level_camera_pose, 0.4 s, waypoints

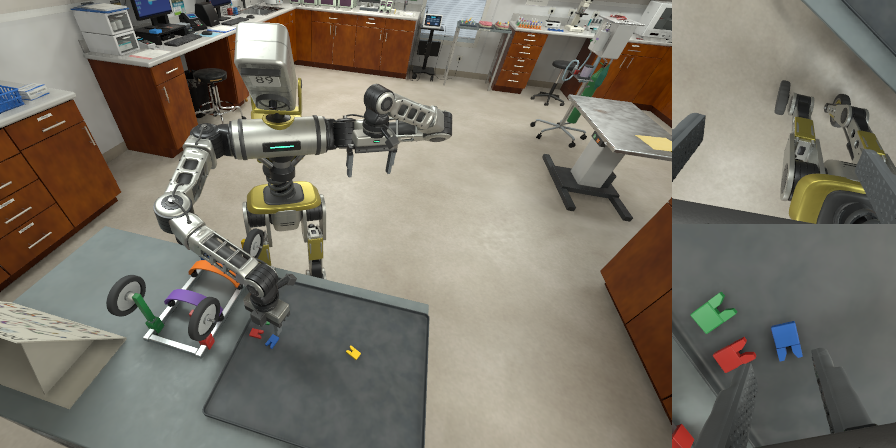R -145 798 445, 0 100 1, 88 0 -47, 41. L 121 495 782, 0 100 0, -97 0 -22, 110. Base. Camera 883, 3 67 74, 100 -5 0
R464700361500600501588500453041 L530624446500600500403500478110 B500500500

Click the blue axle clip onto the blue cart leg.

R464717361500600499588500453041
